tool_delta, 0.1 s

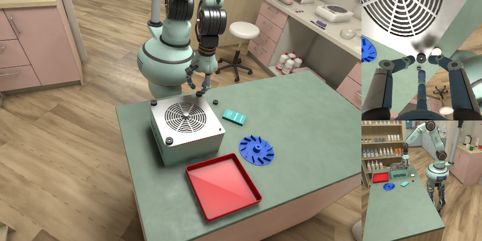R 113 527 664, -1 100 0, -33 0 94, 34, tips 0 -25 147, 21 12 147, -22 13 147. Base. Camera 1560, 5 74 67, 100 -7 0

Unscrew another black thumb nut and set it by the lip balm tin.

R500500504500500500499t500500501i500500500m500500500 B500500500
